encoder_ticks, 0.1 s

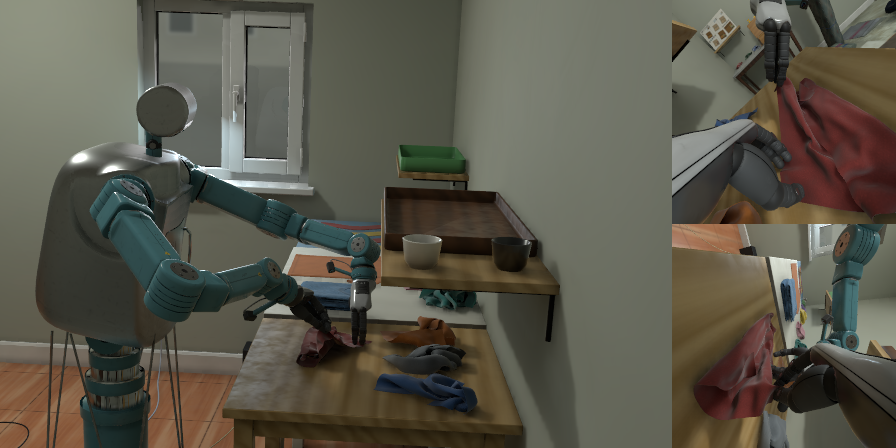R joints 68 53 -80 121 28 -35 -7, 529 -118 83, 66 -1 -75, 14 98 11, 0, tips 17 49 122, 22 60 125, 5 40 122. L joints 77 9 -69 47 91 -64 -59, 604 19 21, 0 2 -100, -7 100 2, 34, tips 15 -22 124, 21 -71 125, 4 -71 126. Torso joints 224. Base. Camera 613 -1930 710, -4 98 -21, 100 4 4
2822,2654,1135,3424,2365,1649,1972,0,17,49,122,22,60,125,5,40,122,2923,2146,1268,2584,3081,1318,1377,34,15,-22,124,21,-71,125,4,-71,126,224,0,0,2048

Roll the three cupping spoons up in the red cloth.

2822,2654,1135,3422,2366,1650,1972,0,19,68,112,20,45,119,5,38,120,2911,2137,1269,2567,3078,1327,1361,34,16,-23,124,21,-72,125,4,-71,125,224,0,0,2048
